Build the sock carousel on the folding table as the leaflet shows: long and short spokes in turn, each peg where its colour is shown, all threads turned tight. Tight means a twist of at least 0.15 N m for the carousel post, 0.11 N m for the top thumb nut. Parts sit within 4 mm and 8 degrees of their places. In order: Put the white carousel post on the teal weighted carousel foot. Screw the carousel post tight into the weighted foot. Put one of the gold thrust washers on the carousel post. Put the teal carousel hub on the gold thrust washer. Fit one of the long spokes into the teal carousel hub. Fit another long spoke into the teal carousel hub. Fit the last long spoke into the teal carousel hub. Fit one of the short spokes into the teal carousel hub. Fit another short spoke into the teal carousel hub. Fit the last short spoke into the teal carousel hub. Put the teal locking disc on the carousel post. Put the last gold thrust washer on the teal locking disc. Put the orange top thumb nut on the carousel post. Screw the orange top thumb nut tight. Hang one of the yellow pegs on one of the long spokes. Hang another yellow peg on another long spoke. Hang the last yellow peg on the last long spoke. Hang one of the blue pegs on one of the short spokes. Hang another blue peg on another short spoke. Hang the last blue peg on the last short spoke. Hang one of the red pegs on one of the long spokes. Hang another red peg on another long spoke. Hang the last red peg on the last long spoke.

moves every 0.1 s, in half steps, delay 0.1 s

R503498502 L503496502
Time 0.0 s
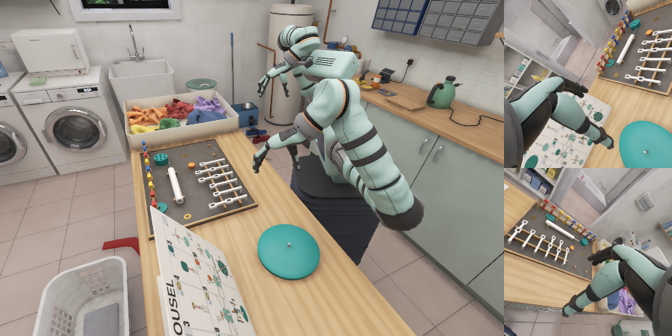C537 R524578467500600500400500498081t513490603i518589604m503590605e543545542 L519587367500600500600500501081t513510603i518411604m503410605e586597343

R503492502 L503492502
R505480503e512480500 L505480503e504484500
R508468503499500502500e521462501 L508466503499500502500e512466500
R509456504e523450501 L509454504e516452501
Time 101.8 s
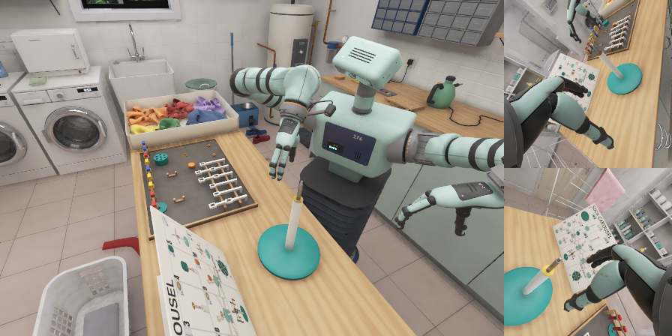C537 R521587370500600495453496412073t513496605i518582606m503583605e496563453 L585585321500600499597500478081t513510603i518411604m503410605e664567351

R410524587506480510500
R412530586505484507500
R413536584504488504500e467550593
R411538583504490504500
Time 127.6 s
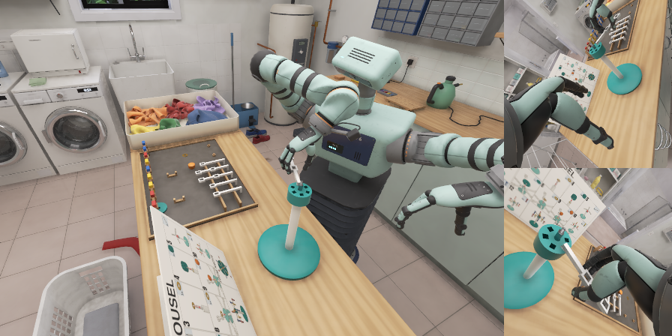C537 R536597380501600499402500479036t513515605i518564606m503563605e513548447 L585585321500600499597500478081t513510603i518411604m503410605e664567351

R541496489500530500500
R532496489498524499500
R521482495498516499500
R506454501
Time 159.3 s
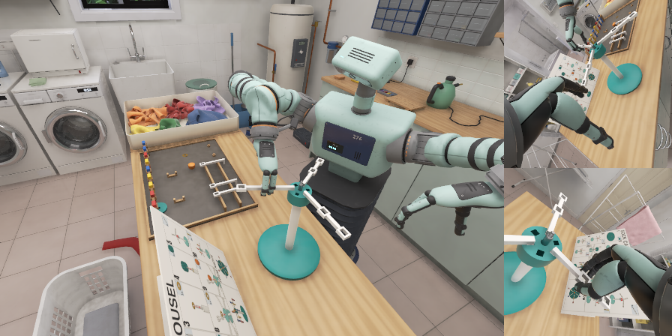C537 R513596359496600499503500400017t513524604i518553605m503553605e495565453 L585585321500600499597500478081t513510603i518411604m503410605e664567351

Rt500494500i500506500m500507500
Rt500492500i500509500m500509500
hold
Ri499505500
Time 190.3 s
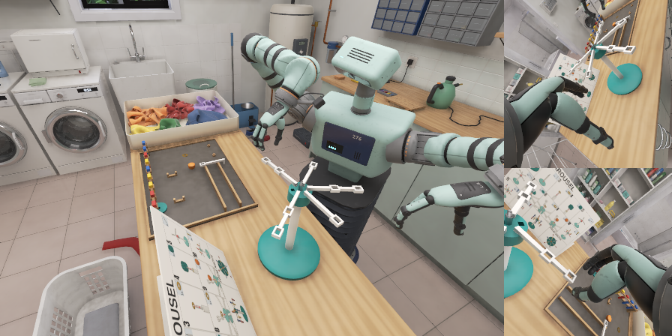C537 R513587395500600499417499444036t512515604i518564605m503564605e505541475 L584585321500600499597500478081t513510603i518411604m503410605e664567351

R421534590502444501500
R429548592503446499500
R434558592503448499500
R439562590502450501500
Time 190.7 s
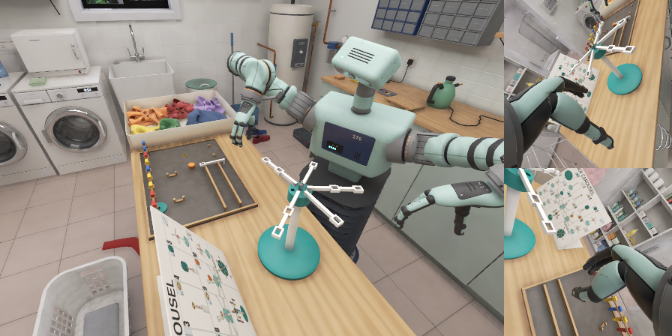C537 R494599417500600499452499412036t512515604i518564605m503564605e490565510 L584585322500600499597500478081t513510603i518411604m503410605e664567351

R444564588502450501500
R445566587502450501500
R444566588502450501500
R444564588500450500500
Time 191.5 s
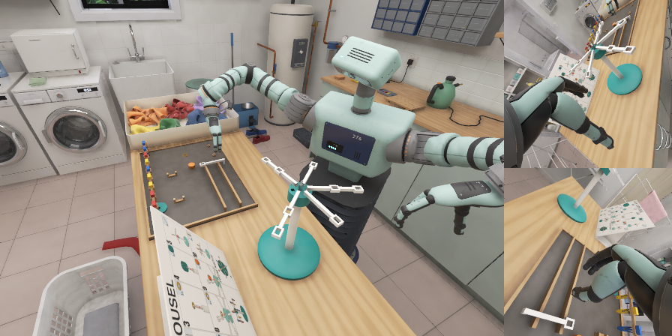C537 R468630455501600499526499403036t512515604i518564605m503564605e500579537 L584585322500600499597500478081t513510603i518411604m503410605e664567351

R467578553502468501500
R483564529501482503500
R496542512
R503516504
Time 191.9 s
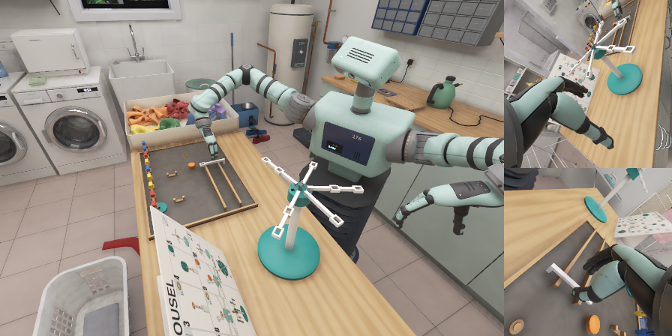C537 R463644462501600499540499408036t512515604i518564605m503564605e498580535 L584585322500600499597499478081t513510603i518411604m503410605e664567351

hold
hold
hold
R500496500
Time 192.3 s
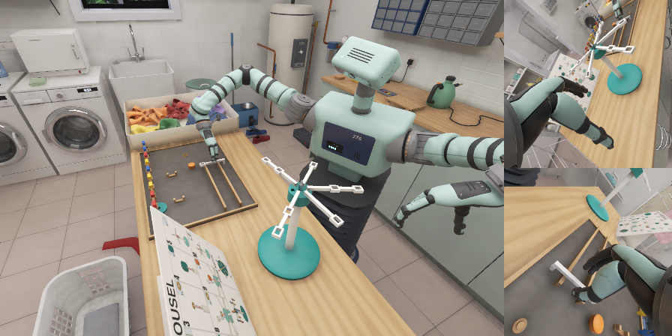C537 R463645462500600500540500408036t512515604i518564605m503564605e498580534 L584585322500600499597500478081t513510603i518411604m503410605e664567351

R500498500t500503500i500497500m500497500
R503512499500498500500t500505500i500495500m500495500
R504526497t500505500i500495500
R504526497t500504500i500495500m500495500
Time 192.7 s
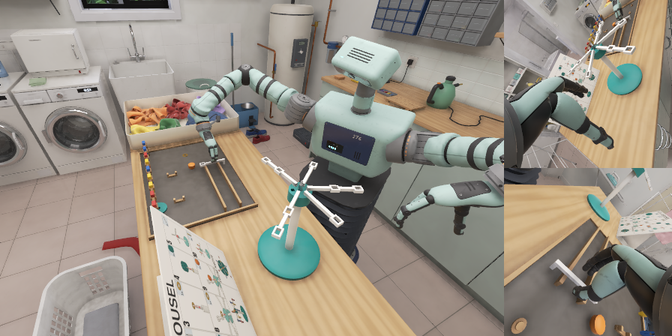C537 R463647462500600500541500409029t512518604i518560605m503560605e497580534 L584585322500600499597500478081t513510603i518411604m503410605e664567351

R503520499t500504500i500495500m500495500
R503510499i500495500m500495500
R503504499t500504500i500495500m500495500
Rt500504500i500495500m500495500
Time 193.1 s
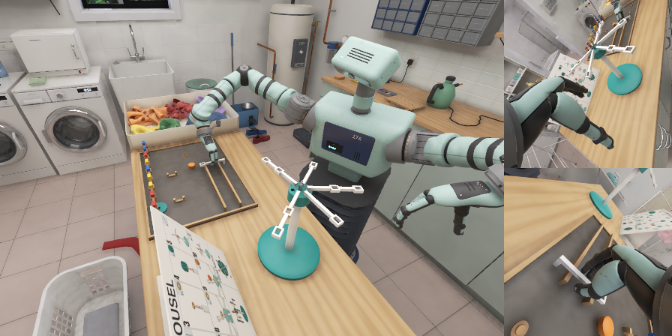C537 R463652461500600500541500409018t513523604i517554605m503554605e496580532 L584585322500600499597500478081t513510603i518411604m503410605e664567351

Rt500504500i500495500m500495500
Rt500504500i500495500m500495500
Rt500504500i500495500m500495500
Rt500504500i500494500m500495500
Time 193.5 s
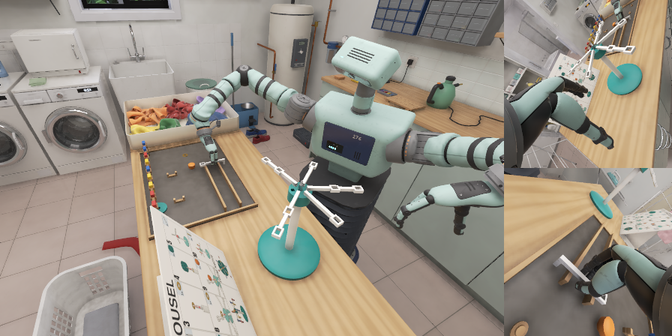C537 R463652461500600500541500409009t513527604i518548606m503549605e496580532 L584585322500600499597500478081t513510603i518411604m503410605e664567351

Rt500504500i500494500m500495500
Rt500503499i500497499m501499499
Rt501511496i500494496m501498498
Rt502518493i499489494m501496497
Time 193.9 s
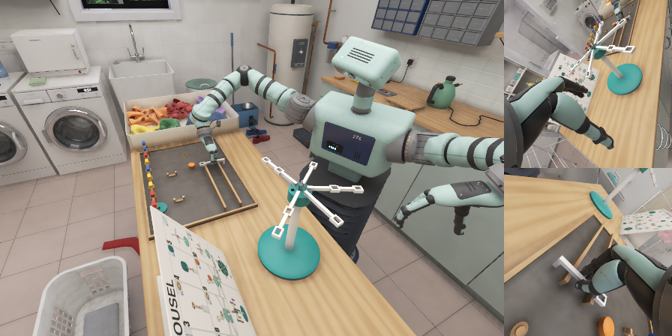C537 R463652461500600500541500409004t513528605i518545606m504546605e496580532 L584585322500600499597500478081t513510603i518411604m503410605e664567351

Rt502519492i499489494m500494497
Ri499488495m500493497
Rt502518493
R503496499
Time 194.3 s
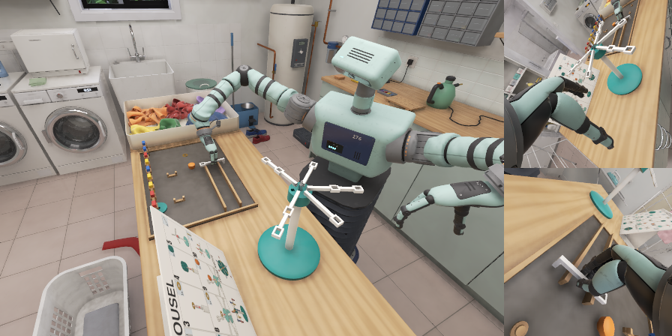C537 R463652461500600500541500409003t513530604i519545606m503546605e496580532 L584585322500600499597500478081t513510603i518411604m503410605e664567351

Ri498487494
R503496499
hold
hold
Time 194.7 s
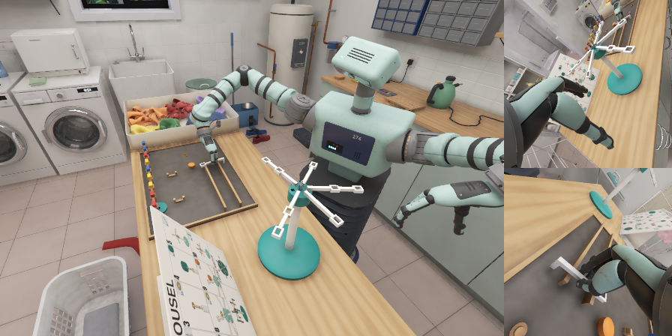C537 R463652461500600500541500409003t513530604i521544605m504546605e496580532 L584585322500600499597500478081t513510603i518411604m503410605e664567351

R504476502
R504450502
R503418499
R505394494t504519493m500492496
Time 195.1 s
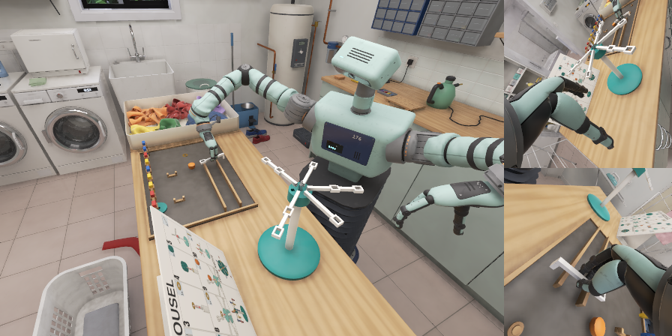C537 R464644461500600500541500409003t513529604i521543605m504546605e497580533 L584585322500600499597499478081t513510603i518411604m503410605e664567351

R520386474497502501500
R536392451494506499500
R548406430490510497500
R557418417488512496500
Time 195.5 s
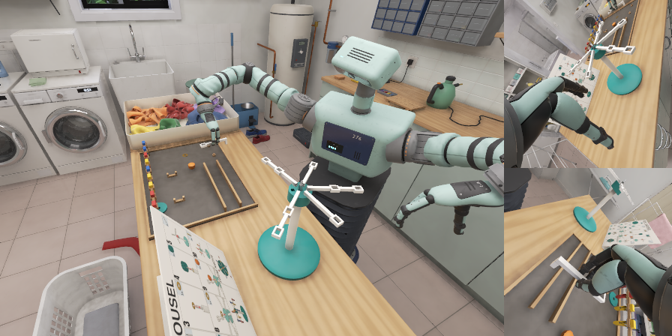C537 R470619451500600496537496407003t514529604i521543605m503545605e499578535 L584585322500600499597500478081t513510603i518411604m503410605e664567351

R562422412488512496500
R562424412487512498500
R562426412486512497500
R563426411486512497500
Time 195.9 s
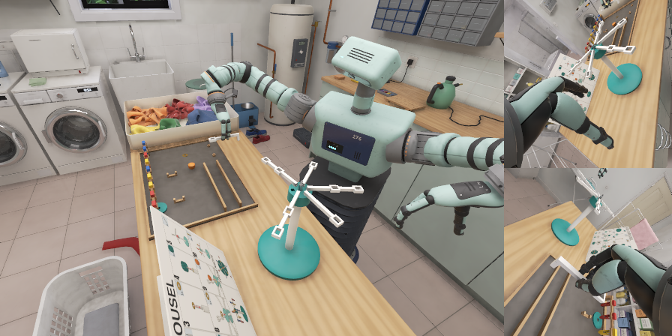C537 R484603432501599487528488405003t514529604i521543605m503545605e495575528 L584585322500600499597499478081t513510603i518411604m503410605e664567351

R563426411487512498500e473472442
R562430408487512498500i495488494e477466435
R561440401486512497500
R557452395486512497500
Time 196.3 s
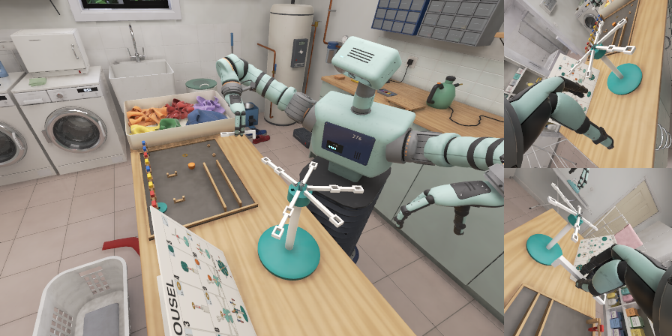C537 R496590414501598480520480404003t514529604i517544605m503544605e491570517 L584585322500600499597499478081t513510603i518411604m503410605e664567351

R554464388487510500500t503519492i501489495m501496498
R551478385488510501500
R549490381489510499500e501466391
R548500378489508499500t500517493i502486494e509470388
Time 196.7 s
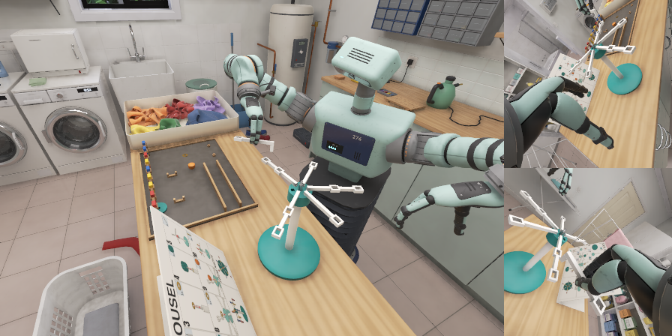C537 R508583386500596472511473404001t516531604i515547605m503543604e488560490 L584585322500600499597499478081t513510603i518411604m503410605e664567351

R545502379489508499500e516478387
R540506388489508499500t498516494i501485494e523486393
R529522420491506500500
R515534456
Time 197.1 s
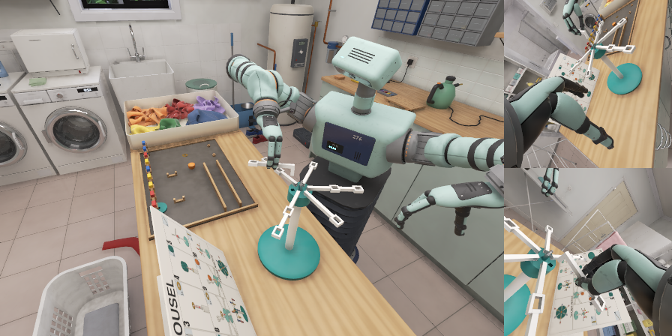C537 R517585364500595468506468405002t515531604i517546606m504544605e492557472 L585585321500600499597500478081t513510603i518411604m503410605e664567351

R505522485
R502506501
R500500504497502501500
hold
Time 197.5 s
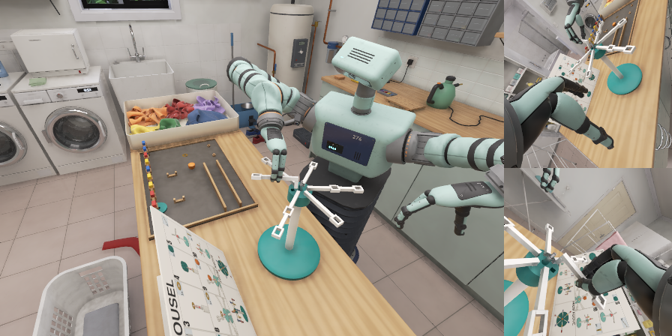C537 R518589360499594466505466406002t514530604i516546605m503544605e493558467 L584585322500600499597500478081t513510603i518411604m503410605e664567351

hold
Rt500518493
hold
R498498504
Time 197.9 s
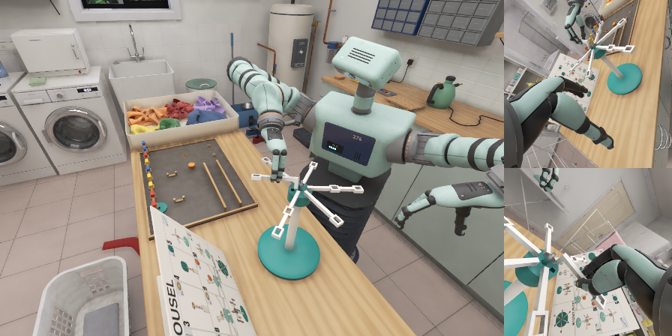C537 R518589360499594466505466406002t514530604i516545605m503545605e493558467 L585585321500600499597500478081t513510603i518411604m503410605e664567351

R497498505
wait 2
R501496503
hold
R501498503499496502500
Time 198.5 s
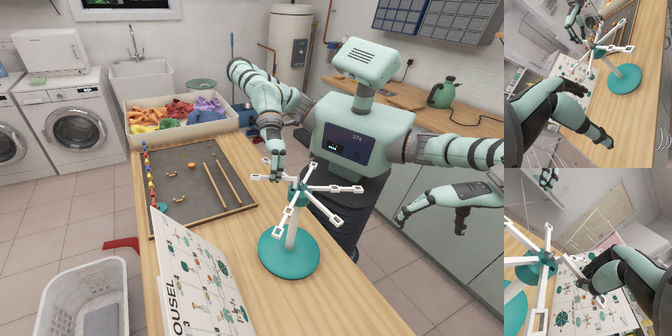C537 R518589360499594466505466406002t513530604i516545605m503545605e493558467 L585585321500600499597500478081t513510603i518411604m503410605e664567351

R498500504497488505500
R496500503496484507500
R496500503496486507500t499518493
R500500504497492505500
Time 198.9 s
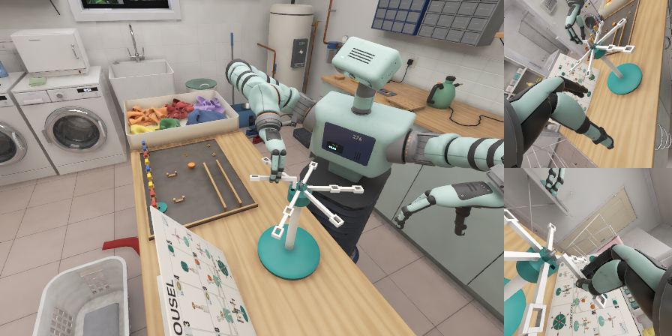C537 R517590360498593464514464408002t513530604i516545605m503545605e491561467 L585585321500600499597500478081t513510603i518411604m503410605e664567351

hold
R501498503
hold
hold
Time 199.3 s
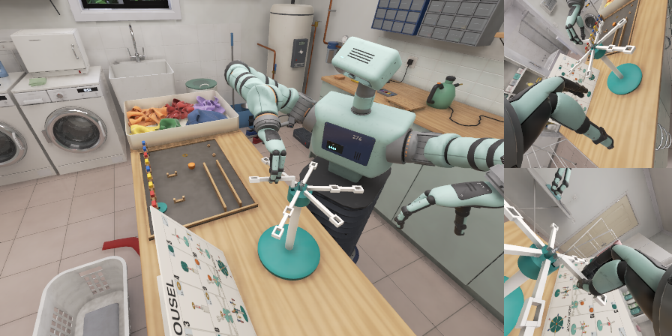C537 R517590360497593463517464408003t512530604i516545605m503545605e491561467 L585585321500600499597500478081t513510603i518411604m503410605e664567351

R501498503500502491500
R500500504498506486500
R500502504498504490500
R500502504
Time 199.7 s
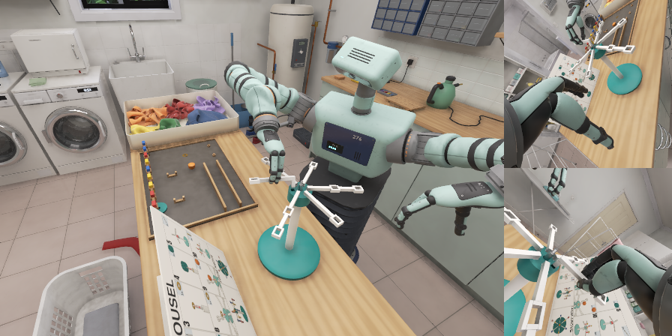C537 R517590360502593463513463408003t512530604i516545605m503546605e490561468 L585585321500600499597500478081t513510603i518411604m503410605e664567351

R500502504
R500504504500502500500
R503502508503508499500
R503500513506514501500
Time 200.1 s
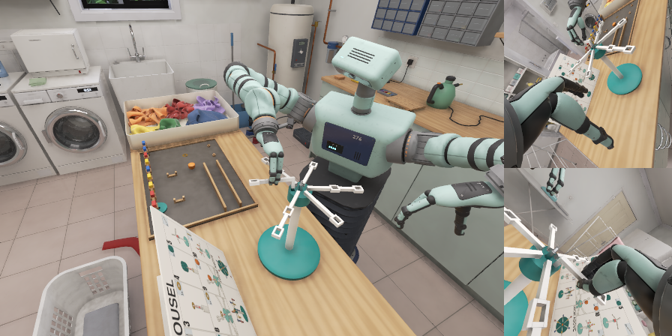C537 R517592360503593463511463408003t512530604i516545605m503546605e490562468 L585585321500600499597500478081t513510603i518411604m503410605e664567351

R503498508518516500500
R500498500530514499500
R501500494532508498500
R502502492530502497500
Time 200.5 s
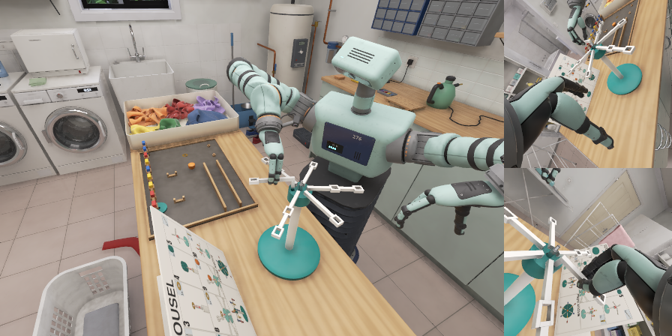C537 R517592361500597475501475403003t512530604i516545605m503546605e494557465 L585585322500600499597500478081t513510603i518411604m503410605e664567351

R502500496519500498500
Rt502518493i500488495
hold
hold
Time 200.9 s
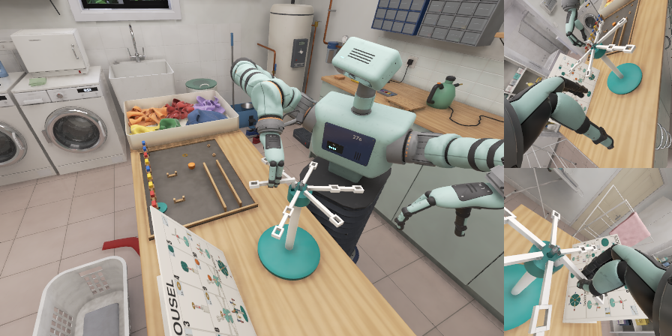C537 R517593360501599490500490401003t511530604i517545605m503546605e497557460 L585585321500600499597500478081t513510603i518411604m503410605e664567351

hold
hold
R501488503488494501500
R500480504474490503500e485506526
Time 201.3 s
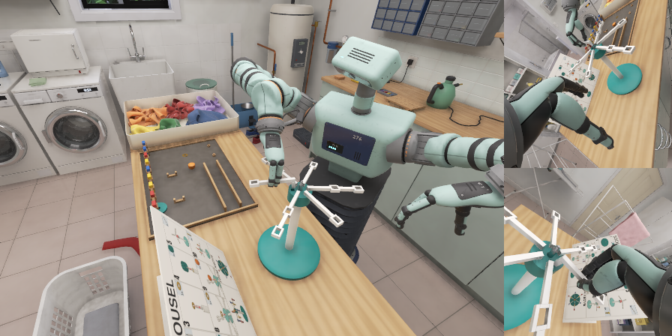C537 R517593360501599489500489401003t512530604i517545605m503546605e497556460 L585585321500600499597500478081t513510603i518411604m503410605e664567351

R497480505463486502500
R497486505462484501500
R497494505475490501500
R500496504491496500500t503518493
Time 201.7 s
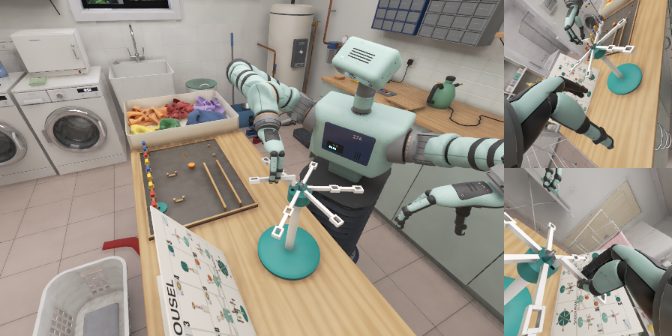C537 R517589360502593464511464407003t512530604i517545605m503546605e491560468 L585585322500600499597500478081t513510603i518411604m503410605e664567351

hold
R502498501
hold
R503500504498508504500
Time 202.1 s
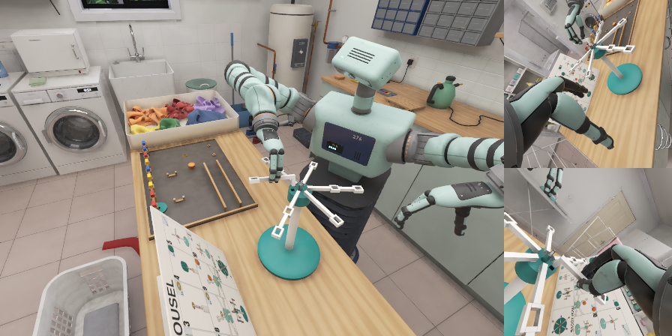C537 R517589360502593462511462408003t512530604i517545605m503546605e491561468 L585585321500600499597500478081t513510603i518411604m503410605e664567351

R504502504496516504500
R504500504496516504500
R503498504497512505500
hold
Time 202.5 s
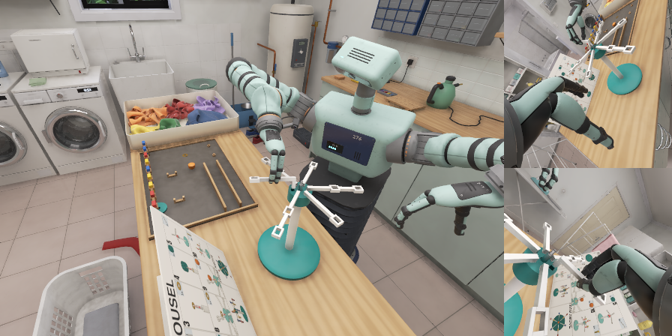C537 R517590360497592460504460408003t512530604i517545605m503546605e492558468 L585585322500600499597500478081t513510603i518411604m503410605e664567351

R501498503
hold
hold
hold
